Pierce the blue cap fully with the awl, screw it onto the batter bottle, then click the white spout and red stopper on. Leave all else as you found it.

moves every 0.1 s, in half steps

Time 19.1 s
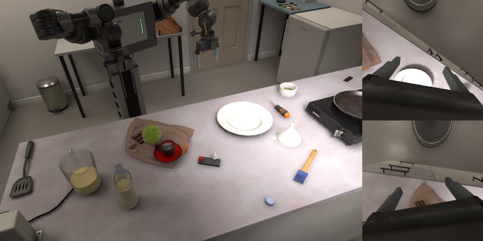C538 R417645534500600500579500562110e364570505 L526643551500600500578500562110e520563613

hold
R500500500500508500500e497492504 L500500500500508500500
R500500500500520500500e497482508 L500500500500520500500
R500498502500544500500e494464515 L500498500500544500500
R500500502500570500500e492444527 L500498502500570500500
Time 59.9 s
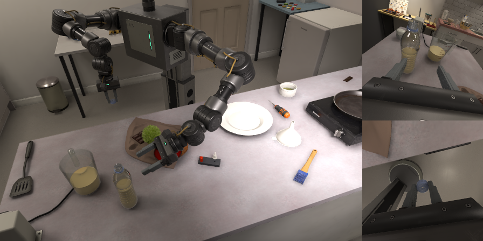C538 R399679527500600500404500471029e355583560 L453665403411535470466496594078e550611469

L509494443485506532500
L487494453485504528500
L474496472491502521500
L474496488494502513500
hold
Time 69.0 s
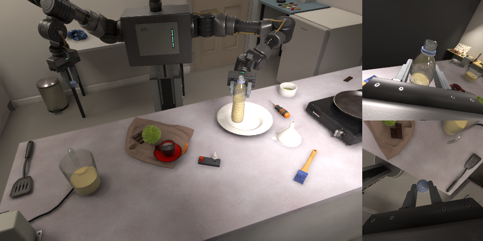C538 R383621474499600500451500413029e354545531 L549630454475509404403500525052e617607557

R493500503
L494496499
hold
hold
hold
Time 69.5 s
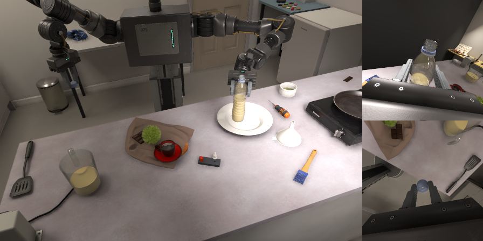C538 R383621474500600500452500412029e354545530 L549630454476509403403500524052e618607558

hold
L498498500
L494498499 B500500501
R500500500 L494498499 B500500503
R502500498 L496498499500502500500 B500500504
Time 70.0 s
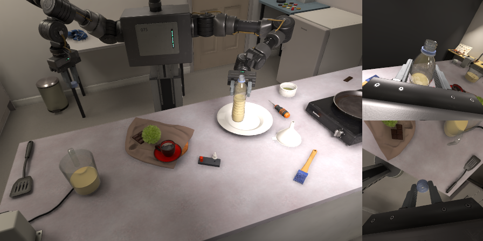C538 R384621474500600500452500412029e354545530 L549630454476509403403500524052e618607557

R507500497500498500500 L496498497 B500500506
L494498497 B500500507
R506500499 L490498496500502500500 B500500508
R504500499 L485498494 B500500508
R504500499 L481498491500504500500 B500500510
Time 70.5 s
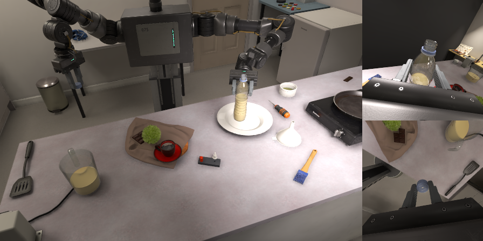C538 R388621471500600500455500411029e357545526 L551630455477509403403500523052e618607560

R505500497500498500500 L479498491 B500500511
R505500497 L480498489500504500500 B500500512
R506498499 L478500488500504500500 B500500513
R504498499 L474500486500506500500 B500500514
R504500499500498500500 L472498485500506500500 B500500515
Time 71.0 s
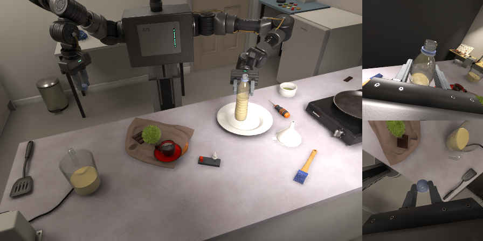C538 R396621467500600500460500408029e363544521 L552630456478510403403500522052e618607561

R504500499 L468496483498506500500 B500500516
R504500499 L466498482498506500500 B500500517
R504498499 L464498482500506500500 B500500518
R504500499 L463498480500506500500e486488461 B500500519
R504500499 L459498479500508500500e486492461 B500500520
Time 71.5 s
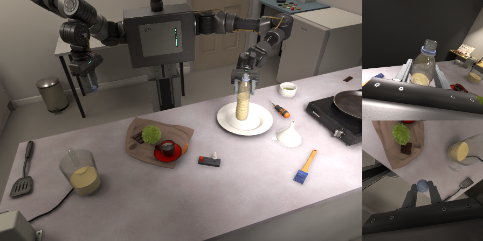C538 R408621462500600500468500405029e370544514 L554630456479509403402500521052e618606563

R504500499500498500500 L457498477500508500500e484496461 B500500520
L455498477500508500500e482496461 B500500521
R502498500 L455498475500510500500 B500500521
R502500500 L453498474500510500500 B500500522
R504498501 L451498474500508500500 B500500523
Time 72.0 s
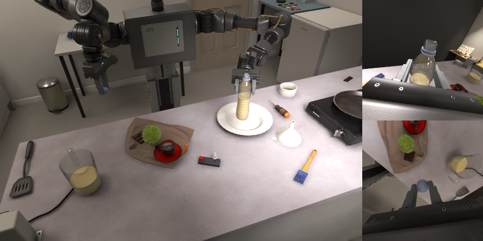C538 R419621458500600500476500403029e378544506 L554630457479509403402500521052e617605565

R504500501 L451498474500508500500 B500500523
L450498472500510500500 B500500524
R502500500500498500500 L448498471500510500500 B500500524
L448498471500510500500 B500500525
R502498500 L446498471500510500500e475496455 B500500525
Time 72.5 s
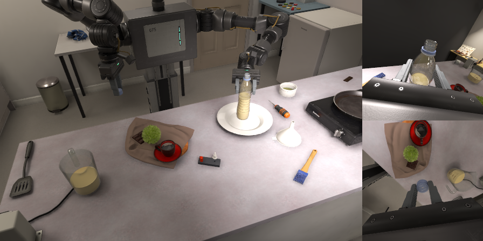C538 R435621455499600500486500401029e388544499 L555630457480509403402500520052e615606568

L446498471500510500500e477490454 B500500525
L444498469500510500500 B500500525
L444498469500512500500 B500500525
L442498468500512500500 B500500525
R500500500 L442496468500510500500 B500500525
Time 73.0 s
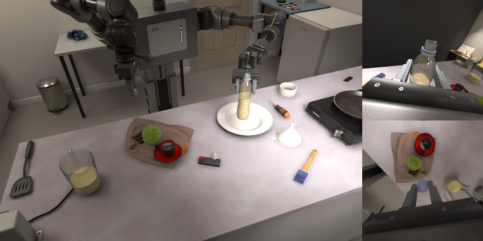C538 R448621453499600500495500400029e399544492 L555630457479509403402500521052e612605570

L444498469500510500500 B500500525
L446498471500510500500e474494457 B500500525
L444498471500510500500 B500500525
L442498468498510500500 B500500524
R498500502 L442502468500512498500 B500500524
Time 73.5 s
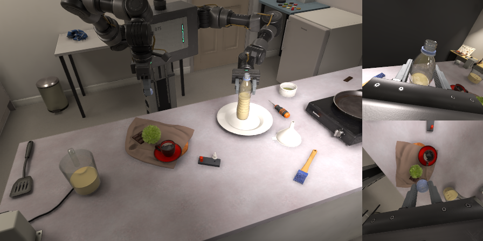C538 R463621452499600500504500400029e410544486 L555630457480509403402500520052e608605572

L444498469500512500500 B500500524
L448494471500510500500 B500500524
R498498502 L448498473500510500500e474494461 B500500522
R496498501 L448498473500510500500 B500500521
R494500501500502500500 L446498471500510500500 B500500521
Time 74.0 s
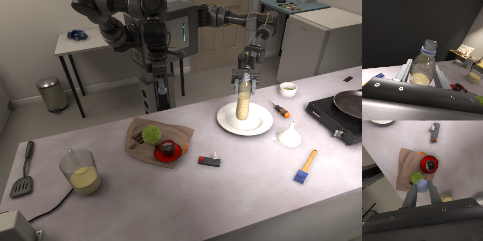C538 R477621453499600500513500401029e420544482 L554630457478509403402500522052e604605574

L450498472500508500500 B500500521
R496500501 L453498474500508500500 B500500520
L455498475500508500500 B500500519
R496498501 L455498477500508500500 B500500519
L457498477500508500500 B500500518
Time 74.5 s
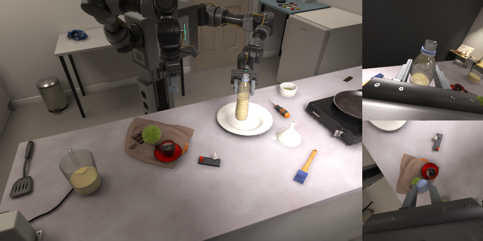C538 R487621454499600500520500402029e429544479 L553630456479509403402500522052e600606576

R494498499 L457498479500508500500 B500500517
R494500499500502498500 L459498479498508500500 B500500515
R494500499e490502498 L461498480500508500500e478496472 B500500514
R494500501e495504503 L463498480500508500500e478494474 B500500514
R494498501 L466496482500506500500 B500500513
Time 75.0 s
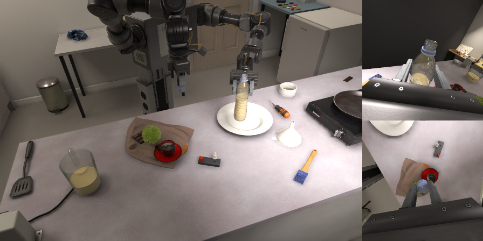C538 R494621455500600500525500403029e434544477 L552630455477509403403500523052e596606577

R496498501 L470498485500506500500 B500500511
R496498501500502500500 L472496485 B500500510
R494500499 L474498486500504500500 B500500509
R492500499 L476498488500504500500 B500500508
R492500499 L480498489500504500500 B500500507
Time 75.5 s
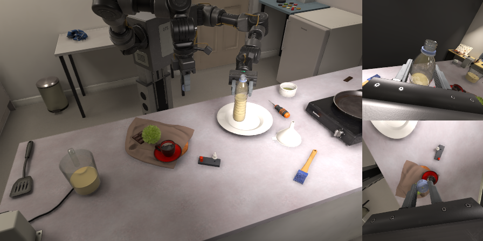C538 R498621456500600500527500404029e438545476 L550630454477509403403499523052e593606577

R494500501 L479500491500504500500 B500500506
R494498501500502502500 L483498493 B500500505
R494498501 L487498494498502500500 B500500503
R494500499500502500500 L488498496 B500500502
R492500499 L490498496500502500500
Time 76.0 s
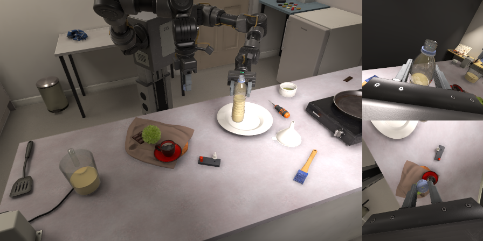C538 R499621456500600500527500404029e439545476 L549630454476509403403500524052e592607576

R492500499 L492498497
R492498499 L492498497500502500500
hold
L500498502
hold
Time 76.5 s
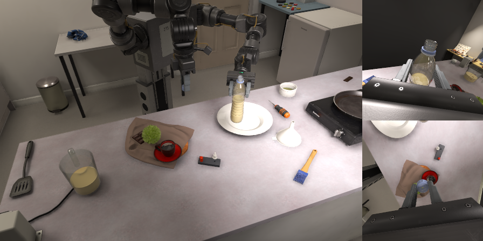C538 R497621456500600500527500404029e438545476 L547630453475509404403500525052e591607576

hold
R500500502
hold
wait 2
R500500502500488500500 L498502502
R500500502500470500500 L493506503
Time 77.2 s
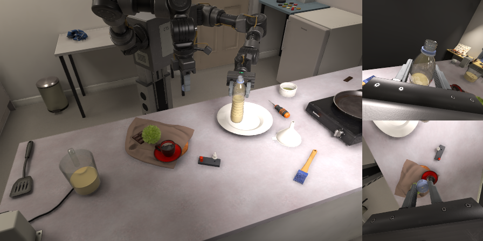C538 R498621456500600500533500405029e438545476 L547630453475509404403500525052e591607576

R500498502500442500500 L487514504
R500498500500424500500 L481520505
R500498500500426500500 L474528508
R502500502500440500500 L468532511
R518498511500452500500 L460538512
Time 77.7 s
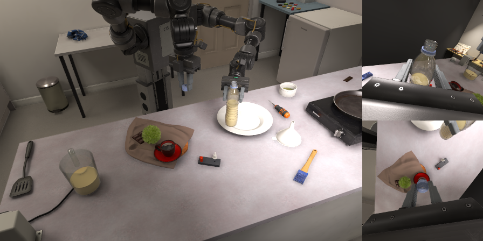C538 R498621456500600500576500435029e438543477 L542636454475509404403500525052e590612575

R540496518500458500500 L449544514
R570490529500460500500 L443544515
R591488539500462500500 L443546517
R591498539500466500500 L441544517
R574516532500470498500 L445542517
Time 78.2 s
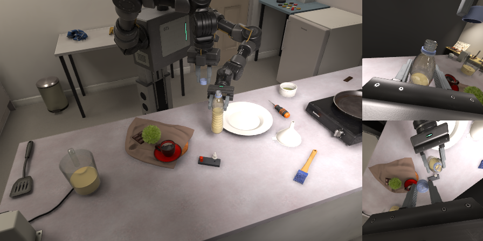C538 R515620463499600500594501465029e454541483 L528648458475509404403500525052e585622571

R542524519500478498500 L449540514e476526484
R513526506500482498500 L460538510e480526489
R500516500500462498500e502510490 L473532504
R498508500500442500500 L485530504
R500508502500454500500 L495524503
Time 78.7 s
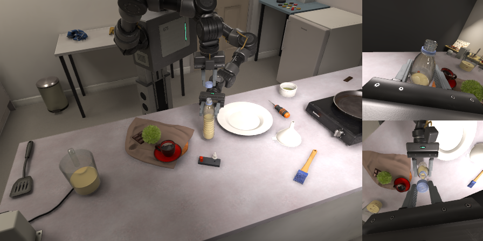C538 R520625465500600500600500496029e459544483 L519658460475509404403500525052e580629569

R501518504500480500500 L501520504
R500538502 L502518502
R498558500 L498520500
R498568498 L498516498
R500566500 L498512500
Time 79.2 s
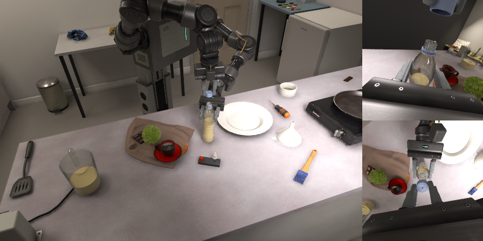C538 R521638465500600500600500505029e460549478 L519663460475509404403500525052e579633569

R500548502
R499530504
R500512502
hold
hold
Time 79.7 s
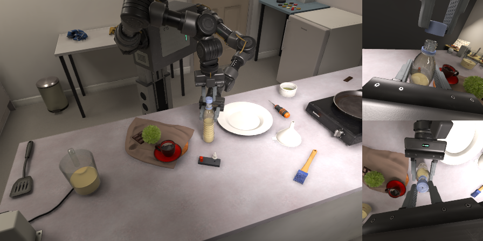C538 R521643466500600500600500505029e461553475 L519663460475509404403500525052e579633569

hold
hold
hold
hold
R500508500
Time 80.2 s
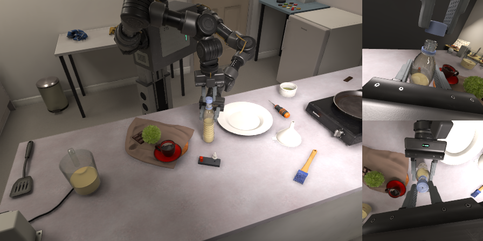C538 R521643466500600500600500505029e461553475 L519663460475509404403500525052e579633569

R500516500
R500522500
R500522500
R500520500
R500516502
